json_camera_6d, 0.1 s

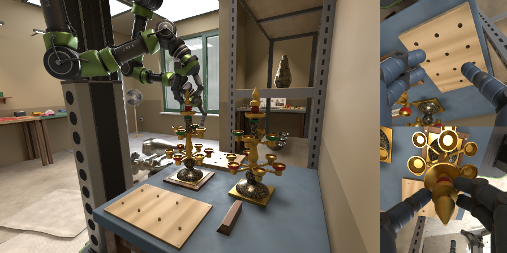R -9 -96 653, 2 98 19, -96 -3 28, 25, tips 0 -22 145, 12 20 146, -12 20 146. L 35 -14 926, 13 99 1, 88 -12 47, 40, tips 0 29 145, 12 -28 147, -12 -28 146. Base. Camera 333, -3 -98 -19
{"right": {"position": [-0.009, -0.096, 0.653], "rotation": [-0.277, 0.189, -0.942, -0.961, -0.033, 0.275], "gripper": 0.025, "thumb": [0.000, -0.022, 0.145], "index": [0.012, 0.020, 0.146], "middle": [-0.012, 0.020, 0.146]}, "left": {"position": [0.035, -0.014, 0.926], "rotation": [-0.462, 0.053, 0.885, 0.877, -0.122, 0.465], "gripper": 0.040, "thumb": [0.000, 0.029, 0.145], "index": [0.012, -0.028, 0.147], "middle": [-0.012, -0.028, 0.146]}, "base": [0.000, 0.000, 0.000]}

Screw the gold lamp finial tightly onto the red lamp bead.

{"right": {"position": [-0.008, -0.096, 0.652], "rotation": [-0.391, 0.189, -0.901, -0.920, -0.051, 0.388], "gripper": 0.007, "thumb": [0.000, -0.012, 0.142], "index": [0.012, 0.013, 0.144], "middle": [-0.012, 0.012, 0.144]}, "left": {"position": [0.035, -0.014, 0.926], "rotation": [-0.463, 0.053, 0.885, 0.877, -0.122, 0.465], "gripper": 0.041, "thumb": [0.000, 0.029, 0.145], "index": [0.012, -0.029, 0.147], "middle": [-0.012, -0.028, 0.146]}, "base": [0.000, 0.000, 0.000]}
